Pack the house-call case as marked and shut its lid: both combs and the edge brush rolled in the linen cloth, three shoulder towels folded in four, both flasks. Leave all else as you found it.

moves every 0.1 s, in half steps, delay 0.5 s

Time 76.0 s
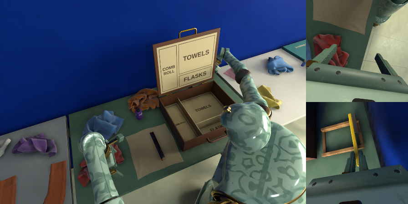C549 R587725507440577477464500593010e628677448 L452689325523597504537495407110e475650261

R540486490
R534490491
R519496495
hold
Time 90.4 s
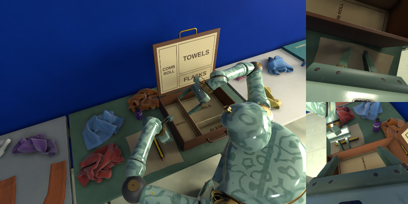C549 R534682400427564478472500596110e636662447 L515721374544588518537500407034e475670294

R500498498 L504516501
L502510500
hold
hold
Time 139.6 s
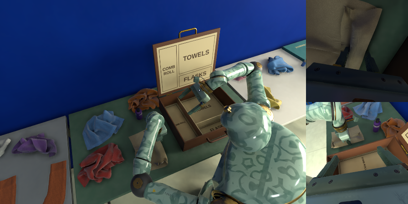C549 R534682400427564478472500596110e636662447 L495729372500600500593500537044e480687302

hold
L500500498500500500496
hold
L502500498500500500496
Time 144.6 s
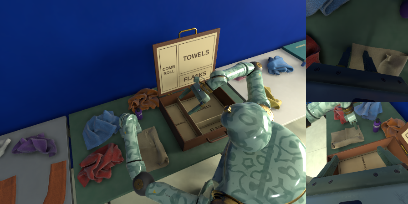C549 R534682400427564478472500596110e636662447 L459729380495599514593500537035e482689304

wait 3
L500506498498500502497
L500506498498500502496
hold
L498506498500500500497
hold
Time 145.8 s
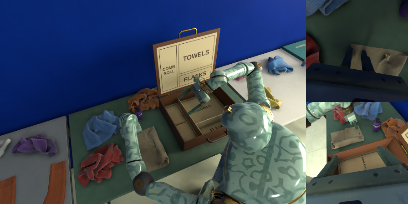C549 R534682400427564478472500596110e636662447 L459729380495599513593500537022e482689304

hold
hold
hold
hold
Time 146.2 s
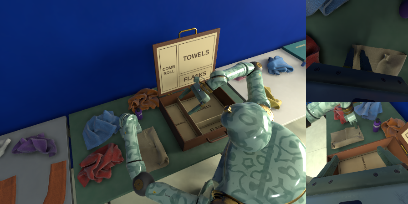C549 R534682400427564478472500596110e636662447 L459729380495599514593500537017e481690304

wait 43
L498506498498500500494
hold
hold
hold
L500506498500500500496
hold
hold
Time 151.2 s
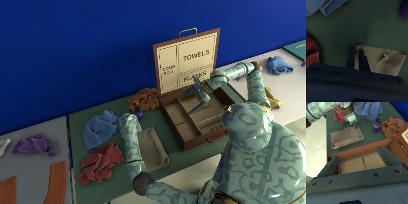C549 R534682400427564478472500596110e636662447 L459729380495599514593500537012e481689304

hold
hold
hold
hold
hold
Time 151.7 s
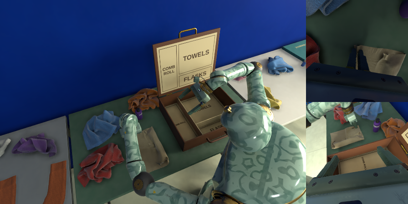C549 R534682400427564478472500596110e636662447 L459729380495599514593500537007e481689304

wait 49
L502498500
L504488501498500502500
L508474503497500504500
L514464504499500506500
L517462507499500506500
L519464507e502486511
L523466508497500504500
L525468508
L527470510499500504500
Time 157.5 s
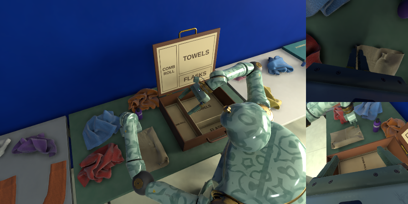C549 R534682400427564478472500596110e636662447 L460727380494599512593501537007e481688305

L531472511
L533478511
L532480513500500498500
L536482514
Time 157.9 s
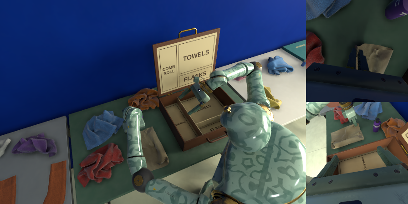C549 R534682400427564478472500596110e636662447 L464719382490599512593505537007e482684307

L538484514501500496500
L538486514
L538490514501500496500
L538494514501500496500
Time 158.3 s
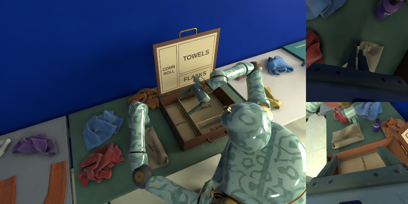C549 R534682400427564478472500596110e636662447 L470714384488599511593507537007e482680309

L540500515503500494500
L540504515503500492500
L540510515503500492500
L538514514503500492500
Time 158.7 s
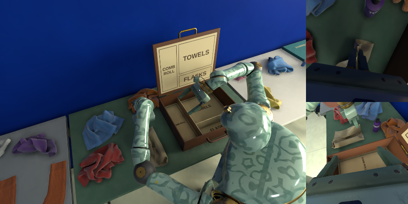C549 R534682400427564478472500596110e636662447 L478710387490599512593505537007e484677312

L536518514504500490500
L533522511504500488500
L531526511506502489500
L525530510506502491500e508538501
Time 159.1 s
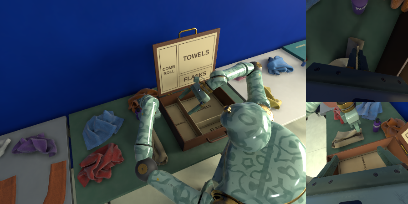C549 R534682400427564478472500596110e636662447 L486710391494599513593500538007e485677315

L517536509506500491500
L509538506504500490500
L504538501504500490500
L502530500503500492500
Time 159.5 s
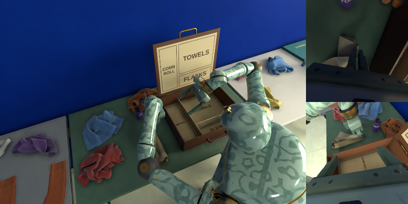C549 R534682400427564478472500596110e636662447 L494714394501599515592493538007e487681316

L502522500503500494500
L500510500
L500504498
hold
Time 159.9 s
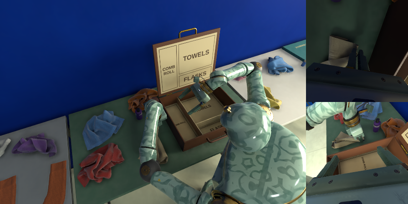C549 R534682400427564478472500596110e636662447 L498722396508598519592485537007e488688316

hold
L502498500500500500513
hold
hold
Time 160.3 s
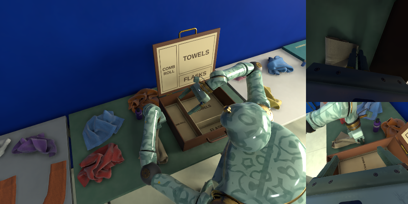C549 R534682400427564478472500596110e636662447 L498727396513597520591480536007e489693315

hold
L500484498
L500466498
L498450498
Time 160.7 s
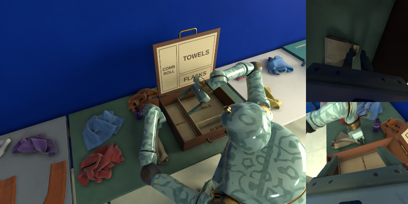C549 R534682400427564478472500596110e636662447 L498727396513597520591480536020e489693315

L496444497500500502503
L495454495498500502500
L492468487495500503506
L488478464493500505500
L480482438493500507500
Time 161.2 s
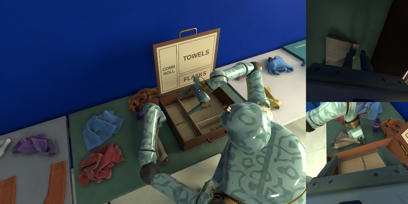C549 R534682400427564478472500596110e636662447 L498724396513597520591480536020e488691315

L473486417491500507500e463490439
L470490408491500507504
L470494408491502507500
L470498408489502506500
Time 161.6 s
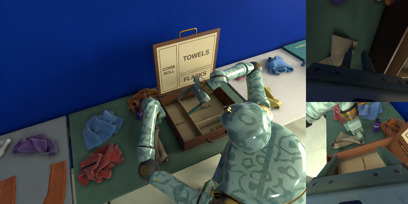C549 R534682400427564478472500596110e636662447 L497714394511598519591482536026e487683316

L471502414489500504500
L474506419489500502503e481494438
L474510421489500502500e485500439
L474514425489500502500e489500442
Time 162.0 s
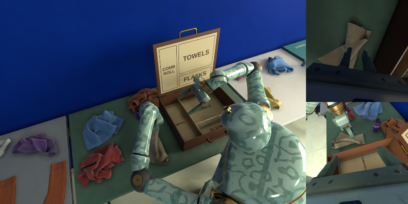C549 R534682400427564478471500596110e636662447 L491711379506599514592489537030e479681303

L478514438491500503500e494500450
L487512455493500503500e497500467
L494506475
hold
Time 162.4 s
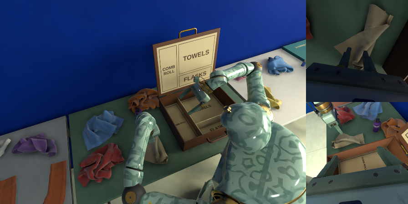C549 R534682400427564478471500596110e636662447 L485712360502600507593495537033e474678288

L500500498498500500500
hold
L500500500
L495510503
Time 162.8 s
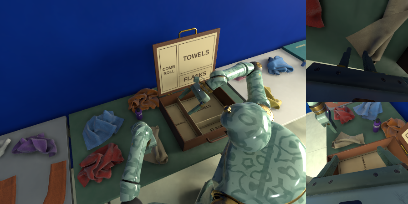C549 R534682400427564478471500596110e636662447 L481714347500600502593499537033e472679277

L489524504
L485538508
L485546508500500500497
L487544506
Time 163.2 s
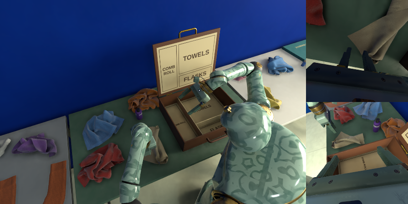C549 R534682400427564478472500596110e636662447 L480715346500600500593500537033e472678277

L491536505
L497528504e506530501
L500522500
L500514498
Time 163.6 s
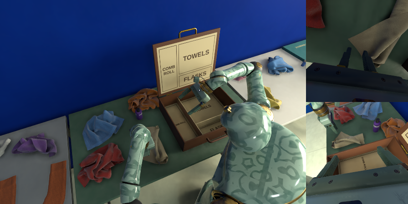C549 R534682400427564478472500596110e636662447 L478720347500600500593500537033e472682277

L500508498
hold
hold
L500506500500500500495
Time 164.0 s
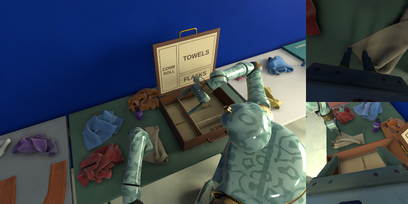C549 R534682400427564478472500596110e636662447 L476728349500600500593500537030e474689278

hold
hold
L500506498
L500506498500500500495
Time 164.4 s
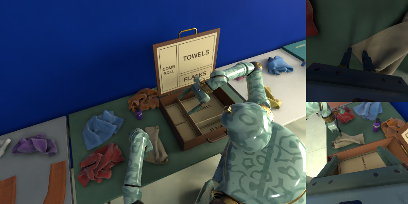C549 R534682400427564478472500596110e636662447 L476730349500600501593500537030e474690278

hold
L500506498500500500495
hold
L500506498498500500497
hold
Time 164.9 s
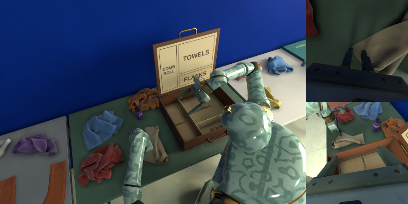C549 R534682400427564478472500596110e636662447 L476730349500600501593500537025e474691278

L500506498500500500497
hold
L500506498500500500497
hold
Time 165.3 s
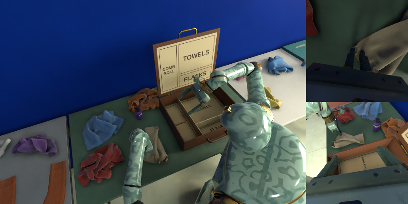C549 R534682400427564478472500596110e636662447 L476730349500600501593500537015e474691278

L500506498500500500495
hold
hold
hold
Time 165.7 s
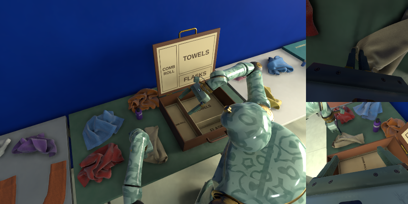C549 R534682400427564478472500596110e636662447 L476730349500600501593500537010e474691278

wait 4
L501498496500500502500
L503488494501500504500
L507474493505500505500
L511464492507500507500
L514462490505500507500
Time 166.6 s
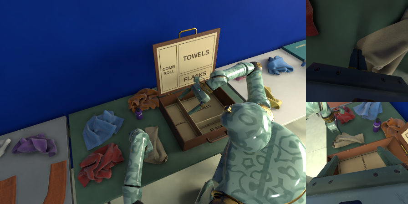C549 R534682400427564478472500596110e636662447 L476730349500600501593500537001e474691278

L516464488503500505500
L522466489501500504500
L528468490
L530470491498500502500
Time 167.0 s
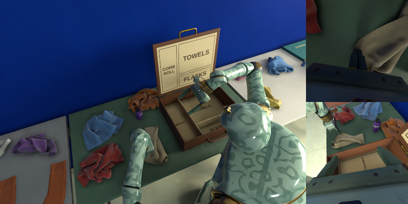C549 R534682400427564478471500596110e636662447 L477726347497600503593502537001e473689276

L532474493498500502500e499476508
L535476495
L537480498
L539482498500500498500
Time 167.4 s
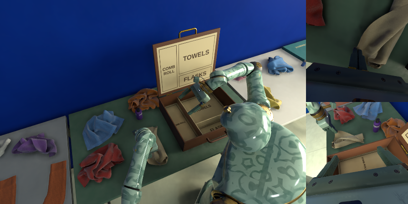C549 R534682400427564478472500596110e636662447 L481719345492600506593505537001e472683274

L540484500501500496500
L540484502501500496500
L542488503501500496500
L544496503501500496500
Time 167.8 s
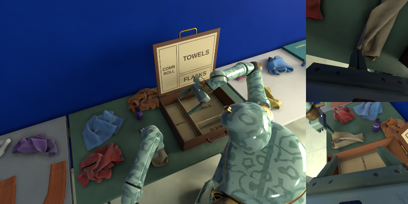C549 R534682400427564478472500596110e636662447 L488713344491599505593506537001e472677275

L542500505503500496500
L541506507503500494500e503510521
L541510507e502516523
L541514507501502494500e503516521
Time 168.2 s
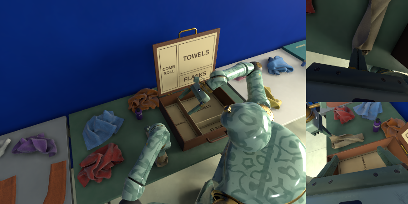C549 R534682400427564478472500596110e636662447 L497710344493600505593504537001e472673277

L540516506503502494500
L536522506503500494500
L532526505503500494500
L528532504503500492500
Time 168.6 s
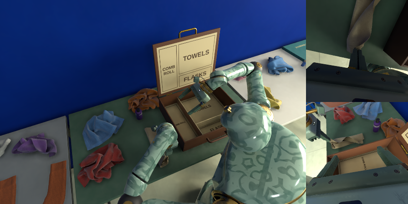C549 R534682400427564478472500596110e636662447 L506711345496600507593501538001e472672281

L522536503503500492500
L514538502503500492500
L506536499503500494500e508548491
L504530499503500496500
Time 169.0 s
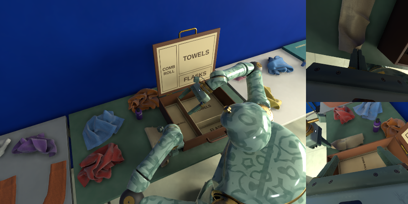C549 R534682400427564478472500596110e636662447 L513715347500600508593497537001e473676285

L502522498501500496500
L500512500500500498500
L500504500
hold
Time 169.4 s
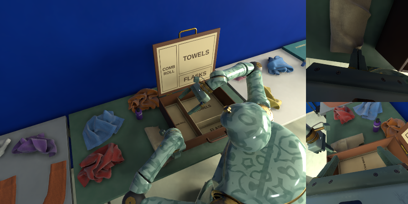C549 R534682400427564478472500596110e636662447 L517723348505599510593492537001e474684285

hold
L510504500
L518506499
L514504498
